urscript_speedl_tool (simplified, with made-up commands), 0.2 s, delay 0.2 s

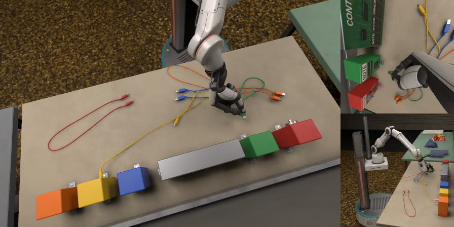R 259 607 236, 89 35 -28, -39 92 -9, 0, tips 38 76 168, 31 103 183, 9 62 105, -14 57 94, -31 55 85. Base. Camera 1510, -4 94 33, 100 4 0

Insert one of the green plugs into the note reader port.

speedl(in_tool([0.086, 0.065, 0.064, -0.11, 0.06, -0.33]), a=5)
rq_move(255)
set_thumb([0.000, 0.000, 0.000])
set_index([0.000, 0.000, 0.000])
set_middle([0.000, 0.000, 0.000])
set_ring([0.000, 0.000, 0.000])
set_little([0.000, 0.000, 0.000])
set_base([0.000, 0.000, 0.00])
